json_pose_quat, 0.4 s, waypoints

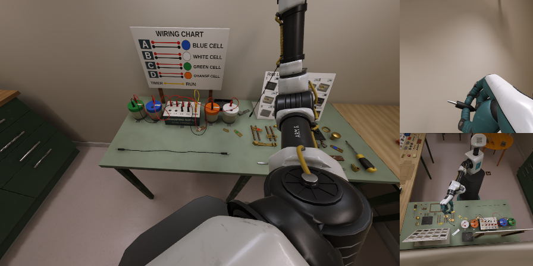R 457 -691 613, 72 -38 -58, -3 -85 52, 0, tips 17 35 106, 19 55 107, 6 45 63, -10 42 56, -22 42 51. Base. Head -32 50. Camera 61 -47 657, 54 -33 -77, -52 -85 0
{"arm": {"position": [0.457, -0.691, 0.613], "rotation": [0.257, 0.883, 0.091, 0.382], "gripper": 0.000, "thumb": [0.017, 0.035, 0.106], "index": [0.019, 0.055, 0.107], "middle": [0.006, 0.045, 0.063], "ring": [-0.010, 0.042, 0.056], "little": [-0.022, 0.042, 0.051]}, "base": [0.000, 0.000, 0.000], "head": [-0.551, 0.871]}

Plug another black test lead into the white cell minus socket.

{"arm": {"position": [0.440, -0.630, 0.690], "rotation": [0.235, 0.829, 0.108, 0.497], "thumb": [0.019, 0.050, 0.097], "index": [0.022, 0.041, 0.098], "middle": [0.006, 0.044, 0.063]}, "head": [-0.554, 0.871]}
